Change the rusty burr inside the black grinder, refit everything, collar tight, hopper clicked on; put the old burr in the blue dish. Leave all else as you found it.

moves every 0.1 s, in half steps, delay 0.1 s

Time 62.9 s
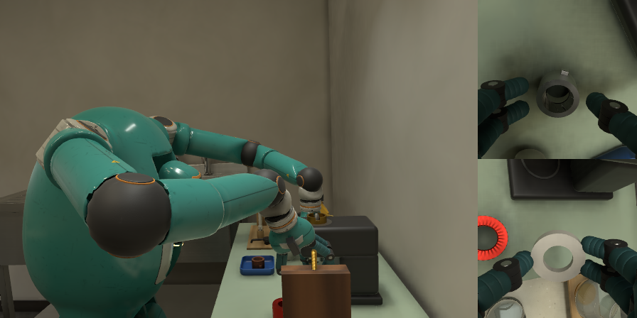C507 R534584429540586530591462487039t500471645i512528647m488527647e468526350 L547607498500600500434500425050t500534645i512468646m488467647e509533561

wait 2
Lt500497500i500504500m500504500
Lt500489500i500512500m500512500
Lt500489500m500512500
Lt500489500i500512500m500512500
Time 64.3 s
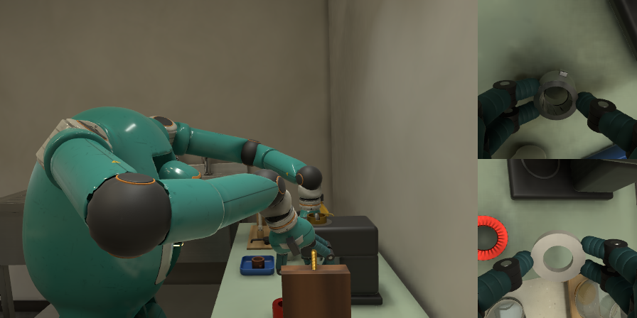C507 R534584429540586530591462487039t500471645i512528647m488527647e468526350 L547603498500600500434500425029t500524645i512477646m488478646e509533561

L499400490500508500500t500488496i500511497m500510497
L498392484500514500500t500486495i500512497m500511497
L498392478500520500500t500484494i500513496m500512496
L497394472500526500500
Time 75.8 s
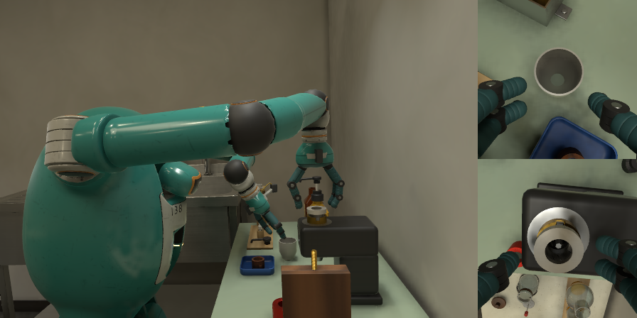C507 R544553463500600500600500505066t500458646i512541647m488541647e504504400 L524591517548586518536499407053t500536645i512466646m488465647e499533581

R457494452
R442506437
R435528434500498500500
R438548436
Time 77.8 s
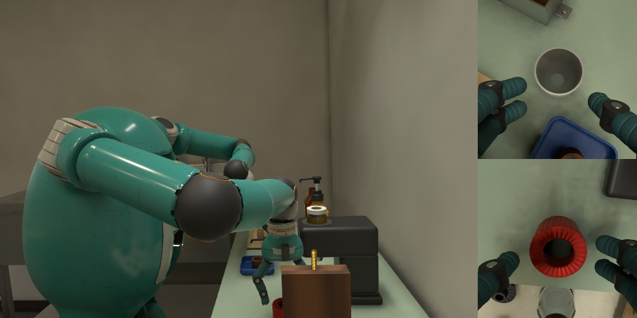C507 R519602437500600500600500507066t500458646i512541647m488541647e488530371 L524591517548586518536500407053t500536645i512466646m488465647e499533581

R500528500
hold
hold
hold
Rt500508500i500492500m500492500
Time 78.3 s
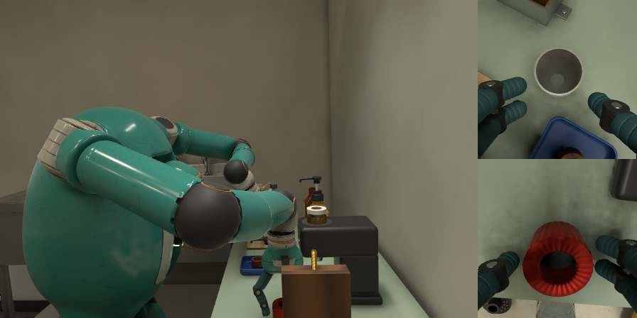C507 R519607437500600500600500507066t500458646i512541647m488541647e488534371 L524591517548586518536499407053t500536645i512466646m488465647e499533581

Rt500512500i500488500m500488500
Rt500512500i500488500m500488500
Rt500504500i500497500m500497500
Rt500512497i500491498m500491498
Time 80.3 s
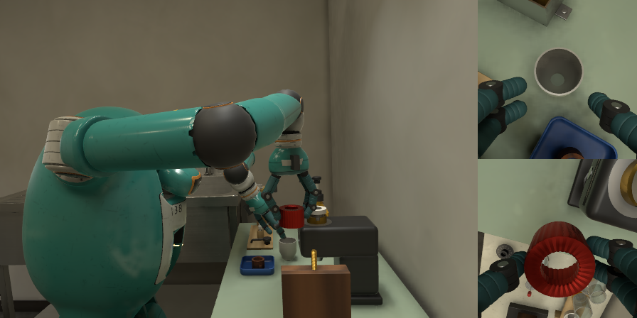C507 R527553445500600500596500526046t500468645i512532647m488532646e495506377 L524591517548586518536500407053t500536645i512466646m488465647e499533581

R558454563500472500500
R563478566500474500500
R558496561500478500500
R542514544500484498500
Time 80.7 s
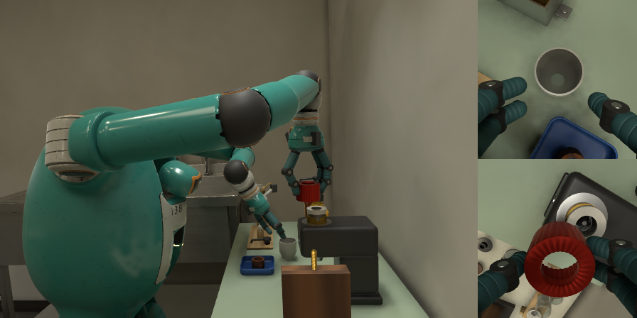C507 R540544458499600500589501545046t500469645i512532647m488532646e501500393 L524591518548586518536500407053t500536645i512466646m488465647e499533581

R524530524500490498500
R511530509
hold
R500502502
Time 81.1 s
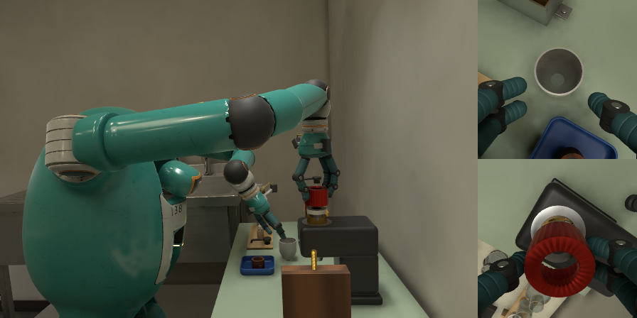C507 R544549463499600500586501551046t500469645i512532647m488532646e504502402 L524591517548586518536500407053t500536645i512466646m488465647e499533581

R500500500
hold
R500502498
R500506498
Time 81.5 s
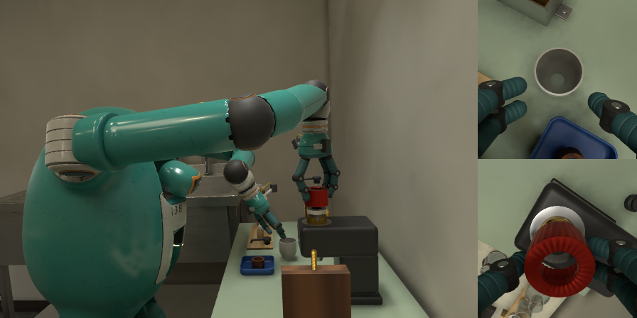C507 R544549463500600500586500551046t500468645i512532647m488532646e504503402 L524591517548586518536499407053t500536645i512466646m488465647e499533581

R500508498
R500508500
R498508500
R498510500
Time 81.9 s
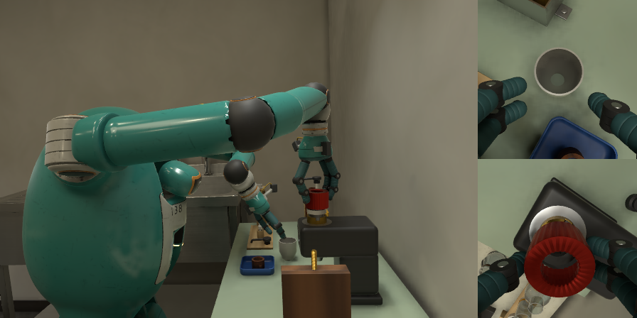C507 R544551463500600500586500551046t500469645i512532647m488532646e504503401 L524591517548586518536499407053t500536645i512466646m488465647e499533581

R500510500
R500510500
R500508500
R500508500
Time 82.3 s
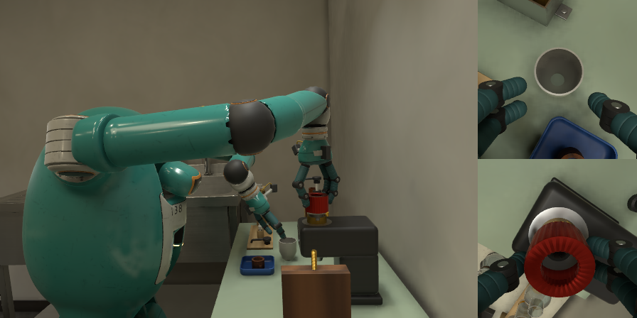C507 R544553463500600500586500551046t500468645i512532647m488532646e504505401 L524591517548586518536499407053t500536645i512466646m488465647e499533581

R500510500
R500510500
R500508500
R500508500
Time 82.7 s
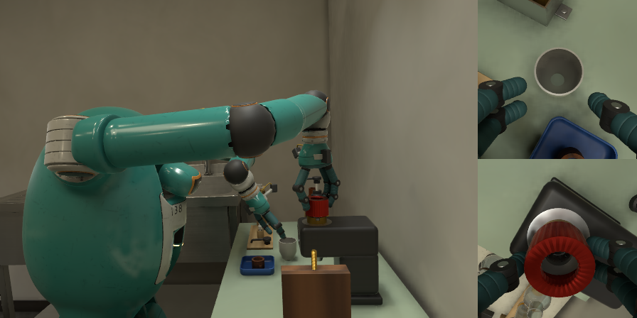C507 R544555463500600500586500551046t500469645i512532647m488532646e504506401 L524591517548586518536499407053t500536645i512466646m488465647e499533581

R500510500
R500510500
R500512500
R502510500
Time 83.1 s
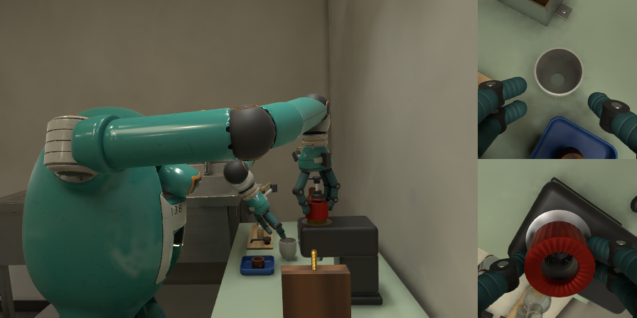C507 R544557463500600500586500551047t500469645i512532647m488532646e504507401 L524591517548586518536499407053t500536645i512466646m488465647e499533581

R502506500
R502506498
R502506498500500500500
hold
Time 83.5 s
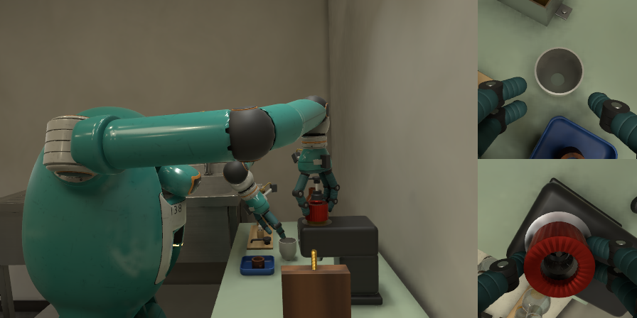C507 R544558463500600500586500551046t500468645i512532647m488532646e504508401 L523591517548586518536499407053t500536645i512466646m488465647e499533581

R502500500
hold
hold
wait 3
R502502498500520500500
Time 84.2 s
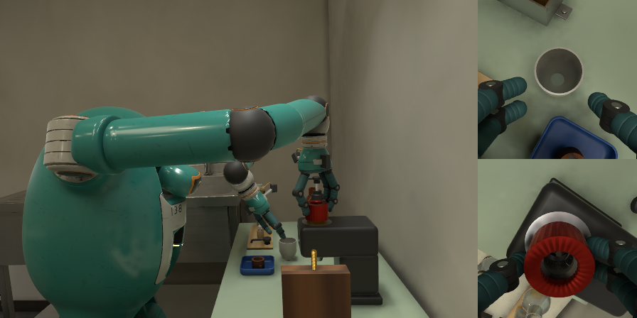C507 R544558463500600500586500551047t500468645i512532647m488532646e504507401 L523591517548586518536499407053t500536645i512466646m488465647e499533581

R502502498500542502500
R502502500500570502500
R502502500500596502500
R500502500500606502500
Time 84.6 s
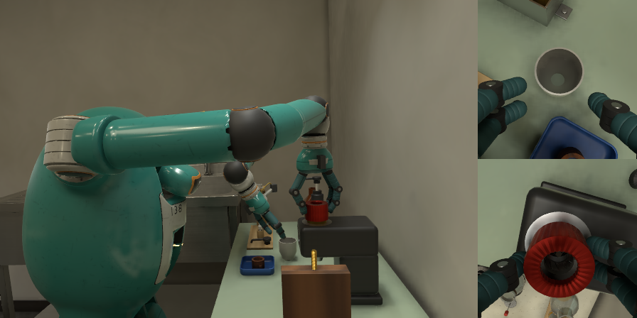C507 R544558463500600501599500513046t500468645i512532647m488532646e504508400 L524591518548586518536499407053t500536645i512466646m488465647e499533581

R500504500498608502500
R500504500498608502500
R500504500500606502500
R500504500502606502500
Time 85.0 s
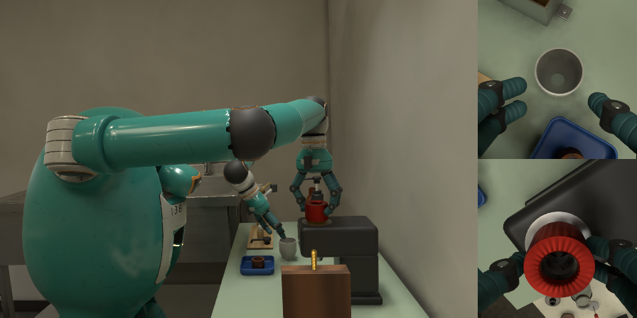C507 R544558464501600500577499436046t500468645i512532647m488532646e504507401 L524591518548586518536499407053t500536645i512466646m488465647e499533581

R500504500502606504500
R500504500500606504500
R500504500500608504500
R500504500502608502500
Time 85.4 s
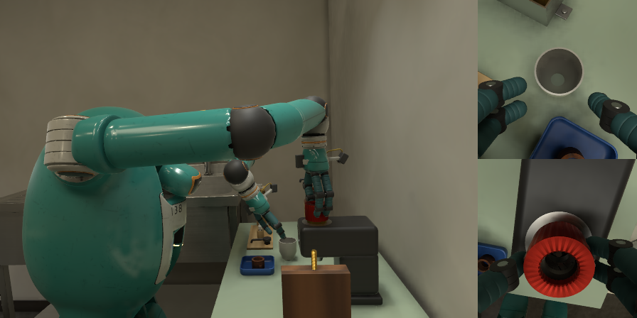C507 R544558464501600499507499400046t500468645i512532646m488532646e504507401 L524591518548586518536499407053t500536645i512466646m488465647e499533581

R500504500502606502500
R500504500502606502500
R500504500502608502500
R500504500502608502500
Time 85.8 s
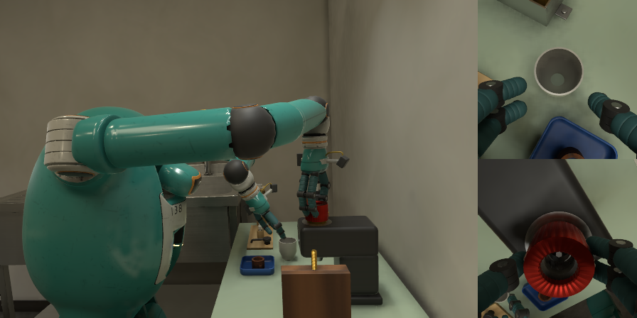C507 R545558464500600499432500427046t500468645i512532646m488532646e504507402 L524591517548586518536499407053t500536645i512466646m488465647e499533581

R500504500502608500500e500510500
R500504500500606500500
R500504500500606500500
R502504500502606500500
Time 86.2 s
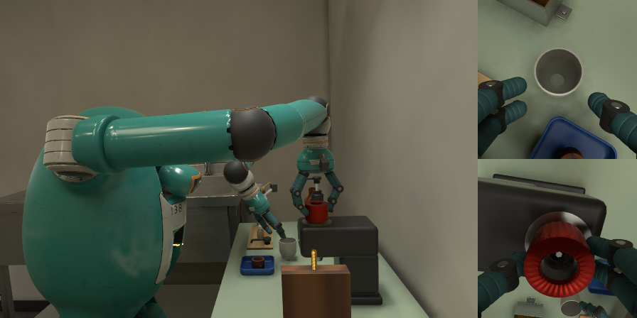C507 R545558463500600499400500500046t500468645i512532646m488532646e504507402 L524591517548586518536499407053t500536645i512466646m488465647e498532581

R502504500502606500500
R500504500500608500500
R502504500500608502500
R502504500500606502500
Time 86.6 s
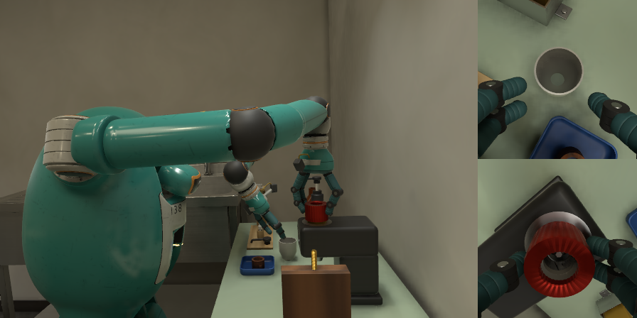C507 R545558463500600499431500573046t500468645i512532646m488532646e504508402 L523591517548586518536499407053t500536645i512466646m488465647e498533581

R502504500500606500500
R502504500500608500500
R502504500500600500500
R502504500500562500500
